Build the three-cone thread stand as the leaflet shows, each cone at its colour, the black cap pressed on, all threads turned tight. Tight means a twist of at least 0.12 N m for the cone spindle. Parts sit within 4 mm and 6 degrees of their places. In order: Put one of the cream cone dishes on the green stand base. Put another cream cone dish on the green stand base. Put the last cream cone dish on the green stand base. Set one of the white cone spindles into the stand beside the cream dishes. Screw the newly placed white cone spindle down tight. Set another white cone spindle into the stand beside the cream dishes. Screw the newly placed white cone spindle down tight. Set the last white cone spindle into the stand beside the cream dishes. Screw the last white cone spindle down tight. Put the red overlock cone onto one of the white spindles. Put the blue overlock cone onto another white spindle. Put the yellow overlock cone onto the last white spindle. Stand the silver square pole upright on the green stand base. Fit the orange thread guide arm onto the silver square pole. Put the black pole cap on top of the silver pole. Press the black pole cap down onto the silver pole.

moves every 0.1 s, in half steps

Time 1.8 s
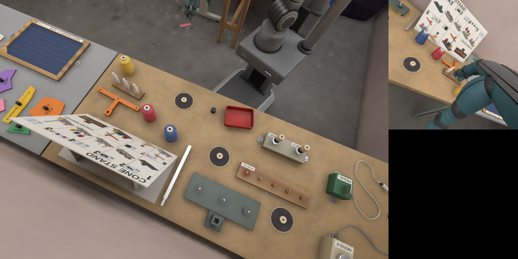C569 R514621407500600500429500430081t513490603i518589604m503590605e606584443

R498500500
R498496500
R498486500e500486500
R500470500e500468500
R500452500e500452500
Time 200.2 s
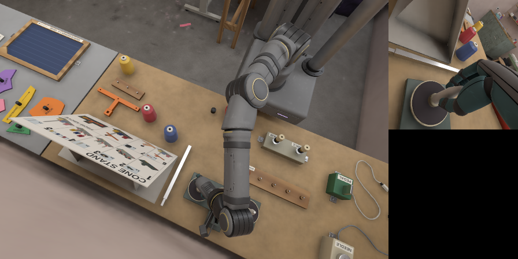C569 R515671262499600500449499586019t514523604i518555606m503554605e541608317

R498498500500418500500
R498498500500396500500i500501500
R500498502500382500500e454436576
R502500502500374500500
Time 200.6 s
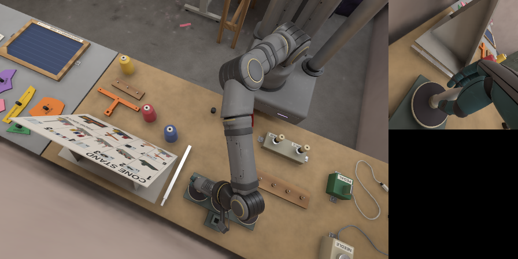C569 R515671262499600500413499549025t513521604i518559605m503558605e535599326

R502500502502372498500
R504500502502372498500
R504500502502372498500e468460595
R502500502500372500500
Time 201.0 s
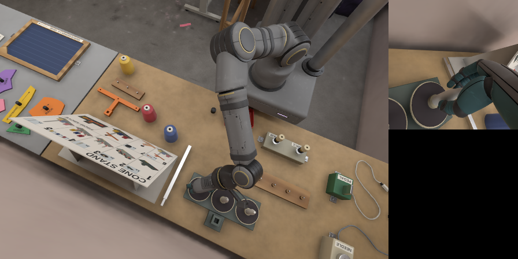C569 R515671262500600500402500480025t513521604i518558605m503558605e529590340

R502500502500372500500e472482598
R502498502500374500500
R500498502500378498500e478504576
R498498502500382498500
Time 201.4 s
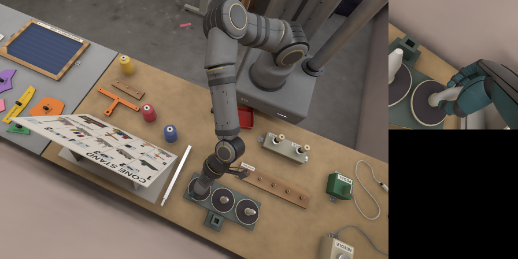C569 R515671263499600501432500427025t513521604i518558605m503558605e525588354

R496498500498394498500e472540553
R496496496496408500500
R496496496496434500500
R498498498496460500500
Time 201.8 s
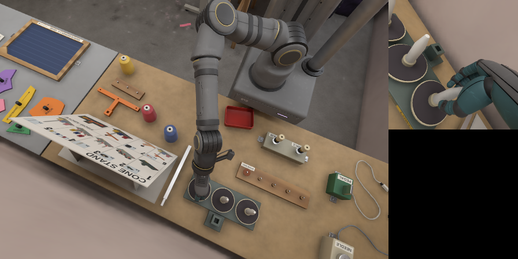C569 R515671263500600501483501401025t513521604i518558605m503558605e521595361

hold
hold
hold
hold
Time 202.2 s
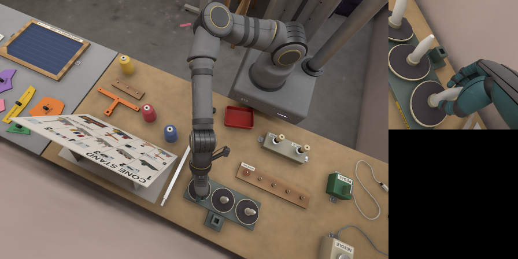C569 R515671263500600500495500400025t513521604i518558605m503558605e519598363

hold
Rt499503500i500497500m500496500
R500500500502502500500t499505500i500491500m500495500
Ri500491500
Rt500504500i500495500m500495500
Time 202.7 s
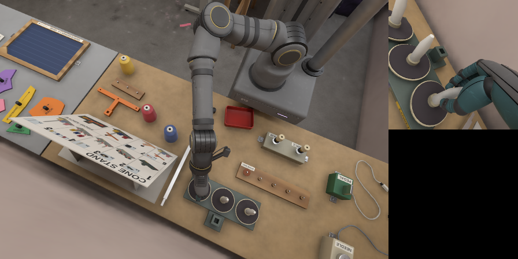C569 R515671263500600500495500400015t512525604i518552606m503553605e520598362

Rt500503500i500501500m500495500
R498500500500504500500t501500500i500498500m501500500
R498500500500524500500t500504499i500495499m500500499
R500500500500548502500t501506498i500492498m500500499e527438473
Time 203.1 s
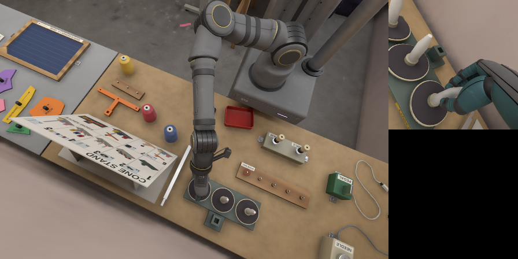C569 R515671263500600501488501401013t513525604i518551606m504551605e520596362

R502502502500574500500t500505498i499495498e532436465
R502500500500590500500t500504499i499495498m500499500
R500500500498604500500e523472450
R498498500498616502500t502504499i500493498m500498499
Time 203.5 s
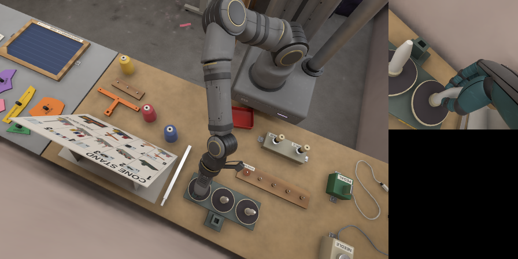C569 R516671263500600501442501418012t512527604i518551605m503552605e525587355

R498498500498624504500t502505499m500497499
R498498500498630504500t502507499i499492498e523514412
R498498500500632504500t502508498i499492498m500497499
R500500500500632502500t502508498i499493498
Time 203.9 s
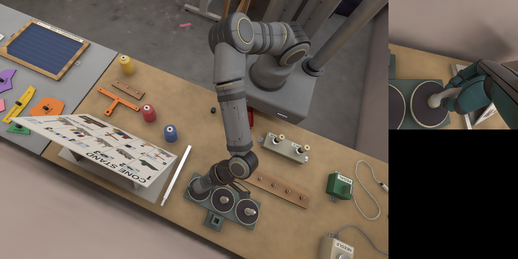C569 R515671262500600500403500476011t512526604i518550605m503550604e528588342

R502500500500630502500t502507498i499495498m500499500
R502500502500630502500t502508498i499495498e536558409
R502500500500630502500t502509498i499494498
R502500502502630502500t502507498
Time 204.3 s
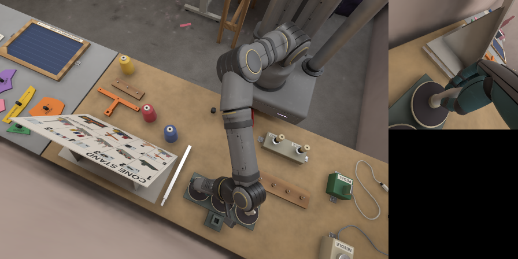C569 R515671262500600500412500547011t512526604i518550605m503551605e534596328

R502500502502620500500t502508498m501498499
R502500502502604500500t503509498i499492498m501497499
R502500502500578500500t502509497i499491497
hold
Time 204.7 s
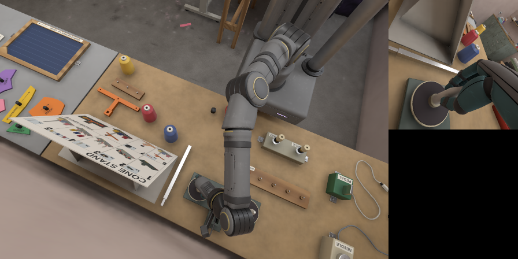C569 R515671262500600501450499587011t513527604i518551606m504551605e541607317

R502500500500520500500
hold
hold
hold
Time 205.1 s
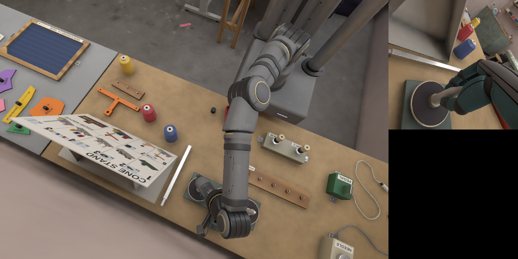C569 R515671262500600501455499589011t513527604i518551606m504550605e543609315

Rt500507498i500493498m500498499
Rt500502500i500498500m500499500
Rt500499500i500501500m500501500
Rt500499500i499501500m500502500
R500500500498494500500t500498500i499502500m500502500
R500500500498486500500t500497500m500503500
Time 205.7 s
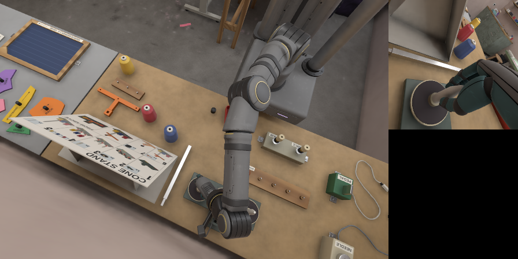C569 R515671262500600501454499589016t514525604i518554606m504552605e543609315

R498498500500468500500t500495500i500505499m500505500
R498498500500444500500t499497500i500505499m500505500
R498498500500416500500t499498500
R498498502500394500500t499499500i500501499e455438564
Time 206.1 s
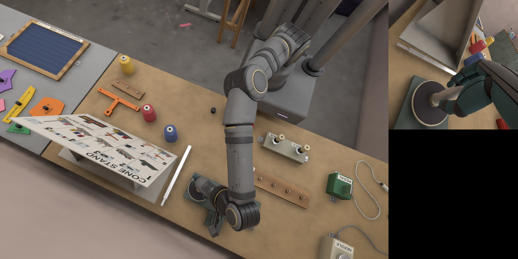C569 R515671262499600501428499569024t513522604i517559605m504557605e539604319

R500498502500382498500i500499500
R500498502500376498500
R502498502500372498500
R502500502500372500500e464448593
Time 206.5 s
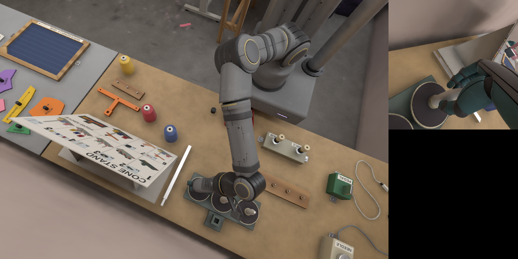C569 R515671262499600500400499507024t513521604i517558605m504558605e532593332

R504500502500372500500
R504500502500372498500
R502500502502372498500e472480594
R502498502500374498500
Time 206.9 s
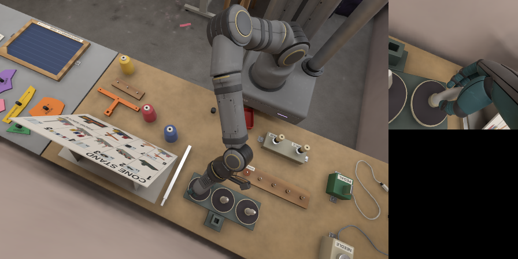C569 R515671262500600501420501440024t513521604i517558605m504558605e527587347

R500498502500378500500
R498498502498382498500e475518564
R498498498498394500500
R494496495496408500500e463570548
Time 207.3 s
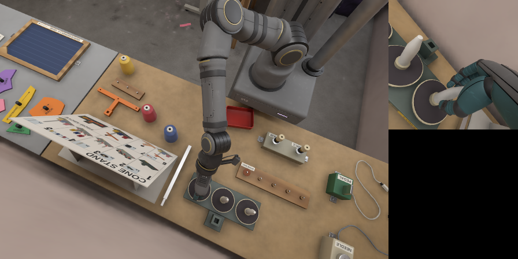C569 R516671263500600502466502406024t513521604i517558605m504558605e524589358

R496496496496434500500
R496498498496460500500
hold
R500500500500494500500
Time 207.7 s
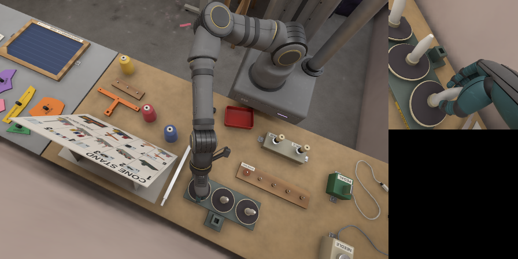C569 R515671262499600500494500400024t513521604i517558605m504558605e520597362

hold
hold
Rt500503500i500496500m500496500
Rt500504500i500495500m500495500
Ri500495500
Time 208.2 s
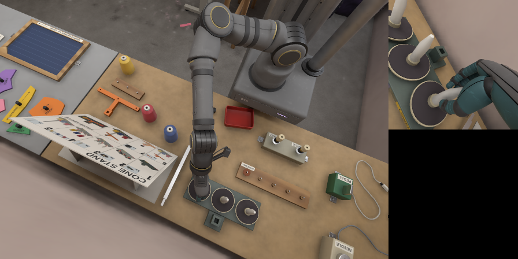C569 R515671262500600500494500400020t513523604i517555605m504555605e520597362

Rt500503500i500494500m500495500
Rt500503500i500495500m500495500
R498500500500504500500t500503500
R498500500500526500500i500497499m500500499
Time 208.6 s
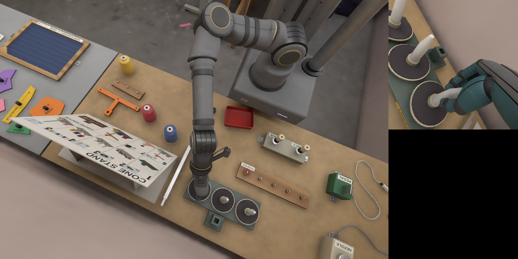C569 R515671262500600500494500400013t513525604i518551606m504550606e520597362

R500500502502550500500t501506498i500495498m500500499
R500502502502576500500t501508497i500494497
R500500502500592500500m500498499e542434448
R500498500498608502500t501508498i499492498m500496499
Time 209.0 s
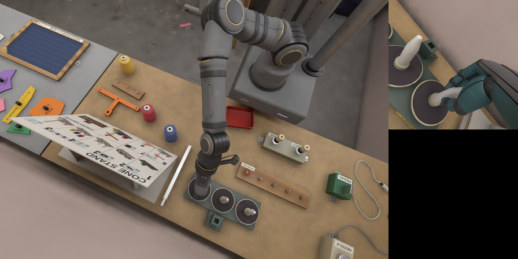C569 R515671263500600502461502408012t512527603i518551605m504552605e525586356

R498498500498618502500t502508498i499491497m500495498
R498498500498626502500i499490497e524502424
R498498500498630502500m500496499
R500498502500632502500t502509498
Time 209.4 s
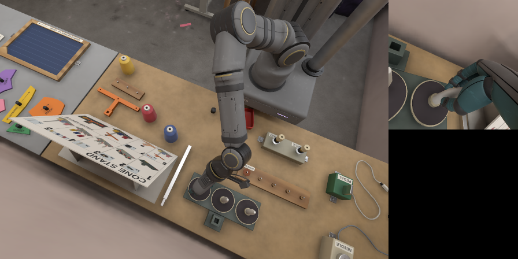C569 R515671262501600501412501452011t513526604i518550605m504550605e529585345

R500498502500632502500
R502498502502630502500e530552409
R502500502502630502500
R504500502502630502500
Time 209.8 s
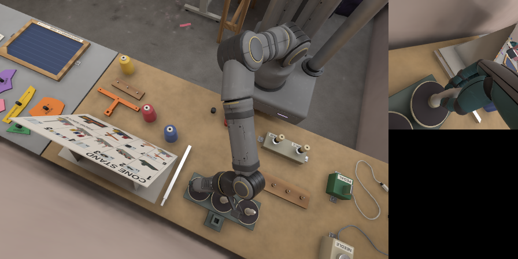C569 R515671262501600500403501524011t512526604i518550605m503550605e534592330

R504500502502630502500
R504500502502618500500
R504500502502602500500
R504500502502574500500
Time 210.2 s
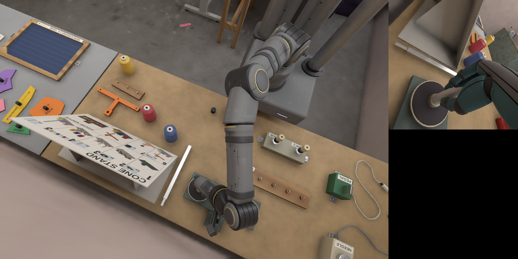C569 R515671262501600501439500579011t513526604i518550605m503550605e540604318

R504500502500544500500
hold
hold
R502500500500500500500
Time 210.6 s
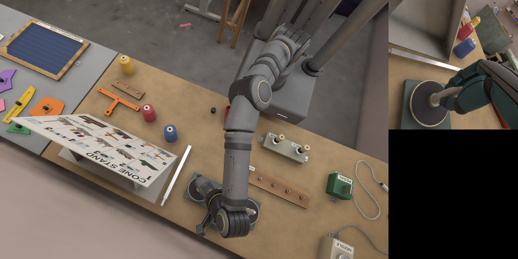C569 R515671263500600501456500590011t514526604i518551605m503549605e543608315

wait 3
Rt500507498i499494498m500499499
Rt500502500i500498500m500499500
Rt500499500i500501500m500501500
R502500500500496500500t500498500i500501500m500502500
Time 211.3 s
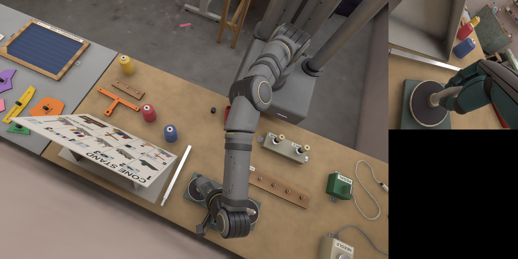C569 R515671263500600501456499590012t514526605i519552606m503550605e543608315

R500500500500492500500t500498500i500502500m500502500
R498498500500486500500t500497500i500502500m500503500
R498498500498468500500t500495500i500505499m500507500
R498498500498446498500t499497500i499505499
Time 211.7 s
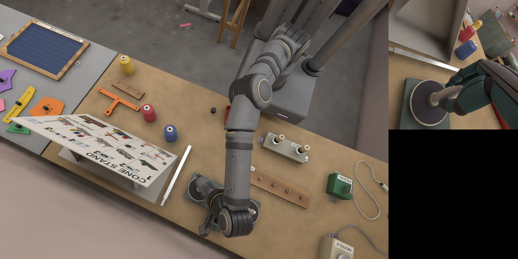C569 R516671262500600501450499586019t514523605i519555606m503553605e542606316

R498498502498418500500t499498500
R500498502500394500500i499501500e459434560
R500500502500380500500
R500498502500374498500
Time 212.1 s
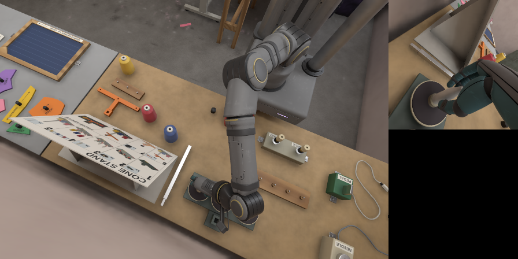C569 R515671262500600500413500550025t513521604i518558605m503558605e537596325

R502498502500374498500t499500500
R502500502500372498500
R502500502500372500500e470456591
R502500502500372500500
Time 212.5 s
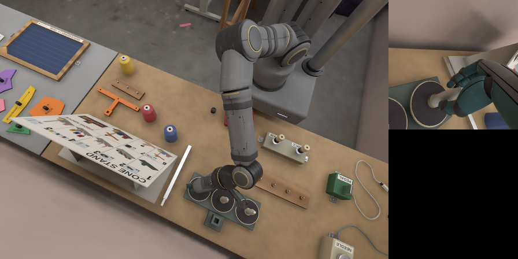C569 R515671262500600501401500490025t513521605i518558605m503558605e531587338

R502500502500372498500
R502498500500374498500e473492586
R502498500498380498500
R500498500498386498500
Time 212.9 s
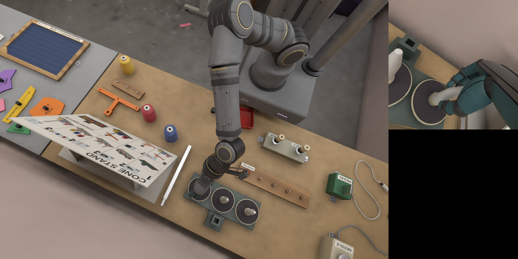C569 R516671263500600502438502422025t513521605i518558605m503558605e527584352

R498498500496396500500e466542557
R496496498496408500500
R494496495496430500500
hold
